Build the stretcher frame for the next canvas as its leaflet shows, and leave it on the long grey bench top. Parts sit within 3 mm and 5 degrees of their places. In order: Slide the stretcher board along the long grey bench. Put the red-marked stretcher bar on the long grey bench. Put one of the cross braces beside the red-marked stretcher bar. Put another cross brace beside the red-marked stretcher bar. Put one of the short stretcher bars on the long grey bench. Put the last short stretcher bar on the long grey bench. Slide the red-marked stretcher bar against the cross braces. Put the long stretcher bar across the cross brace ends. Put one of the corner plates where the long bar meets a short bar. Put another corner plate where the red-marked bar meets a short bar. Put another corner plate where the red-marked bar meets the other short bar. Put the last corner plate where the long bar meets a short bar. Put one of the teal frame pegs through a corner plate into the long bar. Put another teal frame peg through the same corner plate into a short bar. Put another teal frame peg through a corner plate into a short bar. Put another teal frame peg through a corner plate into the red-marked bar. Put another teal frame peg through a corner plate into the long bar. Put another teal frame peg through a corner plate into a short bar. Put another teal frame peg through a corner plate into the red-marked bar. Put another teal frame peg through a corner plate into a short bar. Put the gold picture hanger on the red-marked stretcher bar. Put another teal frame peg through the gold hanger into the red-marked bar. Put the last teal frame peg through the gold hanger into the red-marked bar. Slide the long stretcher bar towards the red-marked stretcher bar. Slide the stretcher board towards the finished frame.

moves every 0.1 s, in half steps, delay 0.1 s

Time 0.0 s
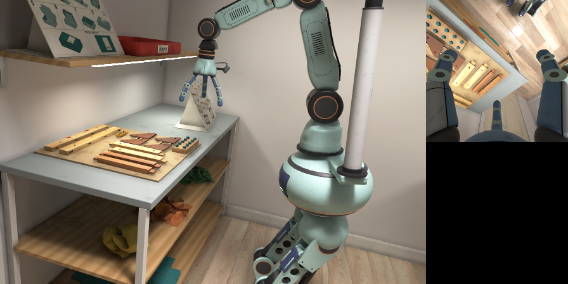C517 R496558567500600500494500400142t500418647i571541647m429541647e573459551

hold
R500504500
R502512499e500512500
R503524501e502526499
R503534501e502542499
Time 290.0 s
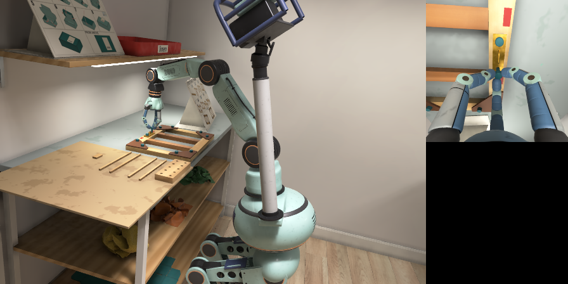C517 R437617655500600500425500567012t500488646i515509646m489506646e504537603

R500508500
hold
hold
hold
R502506499
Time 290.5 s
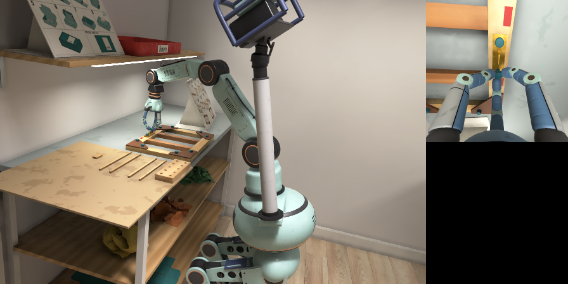C517 R437618655500600500425500567012t500488646i515509646m489506646e504538603

R502512499
R502514499
R500512500
hold
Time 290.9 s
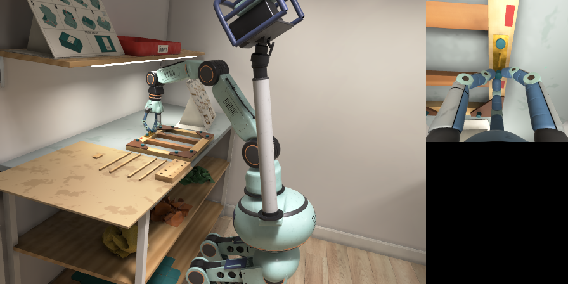C517 R438620655500600500425500567012t500488646i515509646m489506646e504538603

hold
hold
Rt500502499i499499499
Rt500501500i499500500m501500500
Rt500498500i502501500m498501500
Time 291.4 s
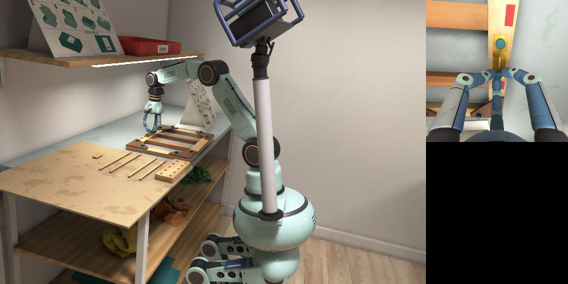C517 R438621655500600500425500567012t500488646i515509646m489506646e504538603

Rt500495500i504502500m496502500
Rt500487500i510505500m489506500
Rt500477500i519511500m480512500
Rt500470500i527515500m473516500
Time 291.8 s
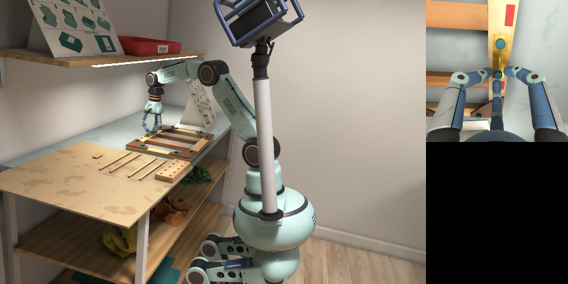C517 R438621655500600500425500567029t500478647i522513646m482510647e504538603

Rt500476500i520511500m478513500
Ri510506500
hold
hold
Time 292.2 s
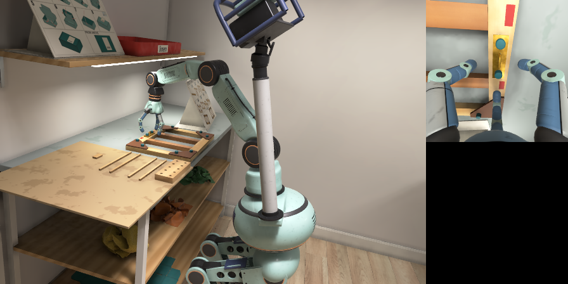C517 R438621655500600500425500567082t500451647i543525647m458524647e504538603

Rm499501500
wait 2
R502492499
R502480499
R511472494499498498500
R530472489499494498500
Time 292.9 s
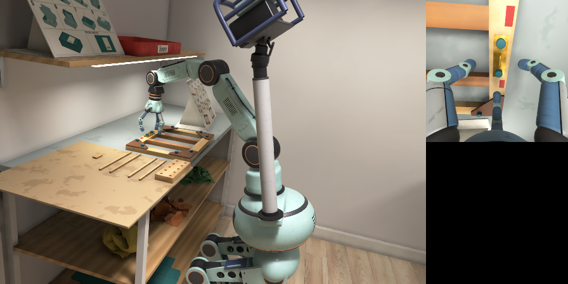C517 R438619655500600500425500567084t500450647i543525647m457525647e504537603

R557476479499490498500
R582484471498486496500
R595492466499484494500
R600496463498484492500
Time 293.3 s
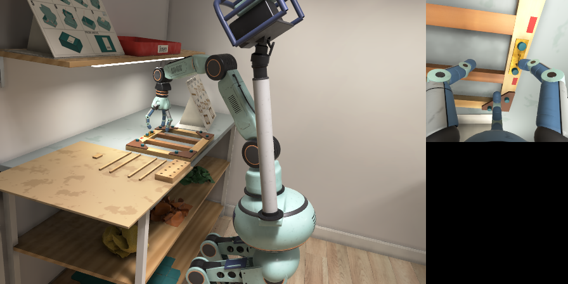C517 R447614652501600500422501562084t500450647i543525647m457525647e512529597

R602498463496482493500
R603498464497482495500
R602500463497482495500
R602500463496482493500
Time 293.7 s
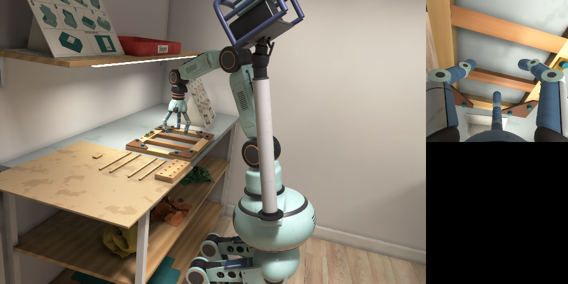C517 R472614643505600499414505550084t500450647i543525647m457525647e526519587

R601500465496482493500
R601498465496482493500
R599502464496484493500
R595506466496484493500
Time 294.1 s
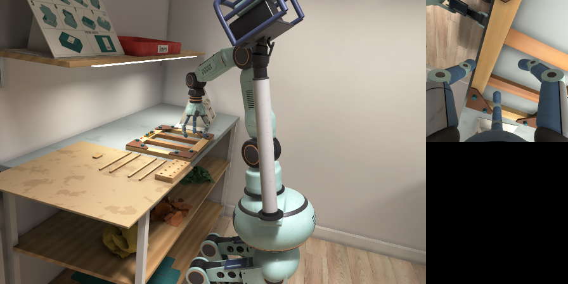C517 R494614635509600497408509538084t500450647i543525647m457525647e538514576

R582516471497486495500
R561528479497490495500
R538536487498494496500
R520538494
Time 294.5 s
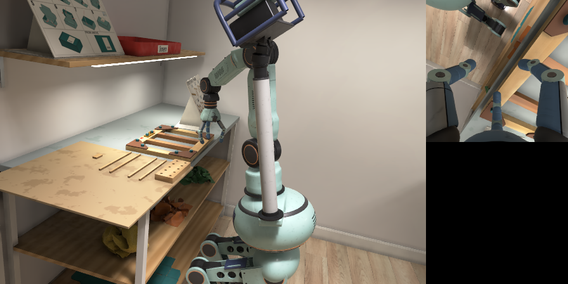C517 R511617628512599496405513528084t500450647i543525647m457525647e544512568

R508532498
R502520499
R500510500
hold
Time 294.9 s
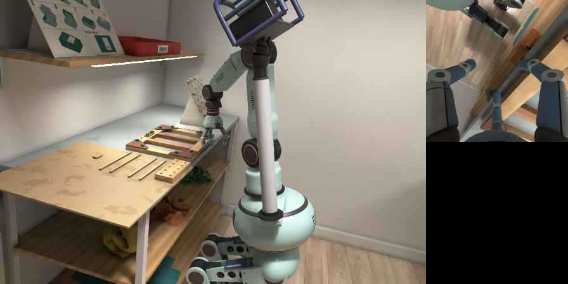C517 R514624627513599496405513527084t500450647i543525647m457525647e543512569

R500502500
hold
hold
hold
R492504502
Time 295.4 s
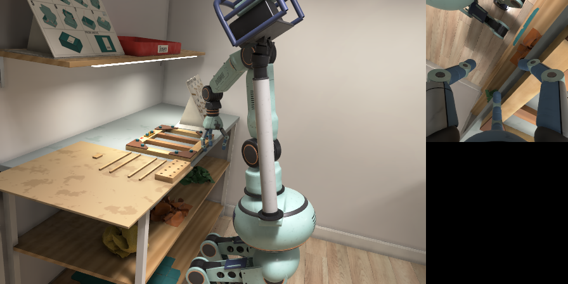C517 R514625627513599496405514527084t500450647i543525647m457525647e543512570

R482508505
R474508507
R472504508
R464504510i500502500
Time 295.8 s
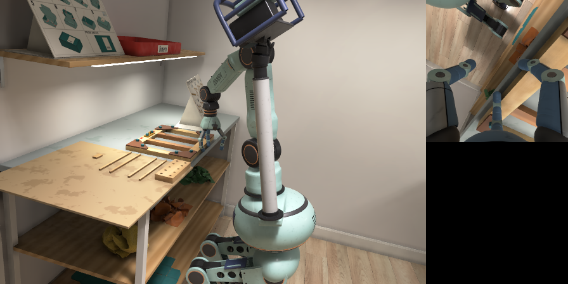C517 R511626628513599496405514527083t500450647i543523647m457525647e541513572

R455504512i500504500
R447504514
R439504518i500506500m500504500
R436504520i500507500m500505500
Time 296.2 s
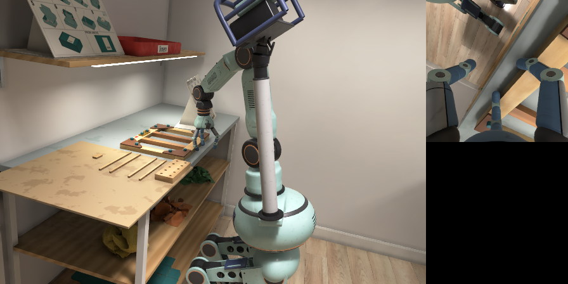C517 R502626630513599496405514527082t500450647i543521646m457522647e537514577

R437504517i500507500
R437504517i500507500m499505500
R435502518i501507500m499505500
R435502518
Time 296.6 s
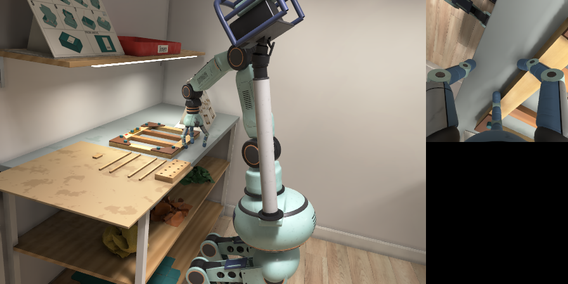C517 R489626634513599496405514527083t500450647i543523646m457523647e530517583

R437504517500500500500m499504500
R438502519
R438502519
R437504517
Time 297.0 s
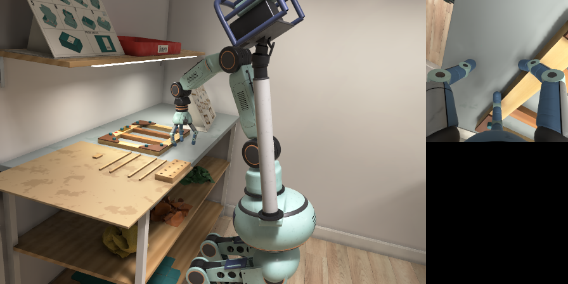C517 R476626638513599496405514527084t500450647i543526646m457525647e522521589

R437504517
R437504517
R436502520
R438502519i501503501
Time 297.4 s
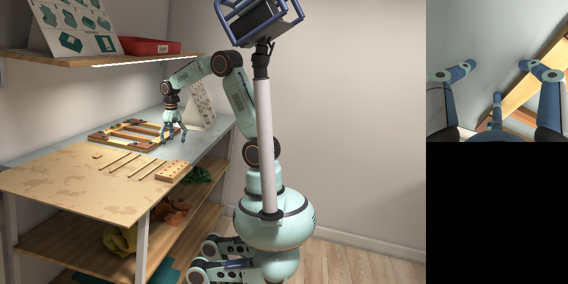C517 R463626642513599496405514527085t500450647i543526646m457525647e515527594

R437502517
R441504517m500503500
R448504513
R460504510i500502500
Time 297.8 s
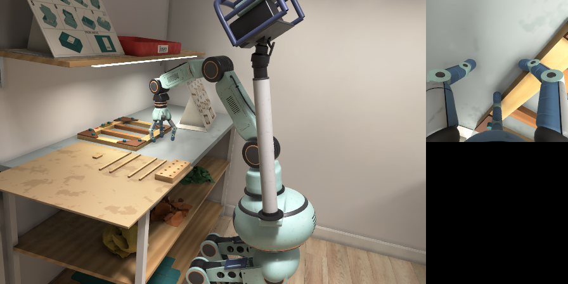C517 R451626645513599496405514527085t500450647i544526647m457525647e507534599

R471502509m500502500
R479502507i500502499
R480502506
R485502506
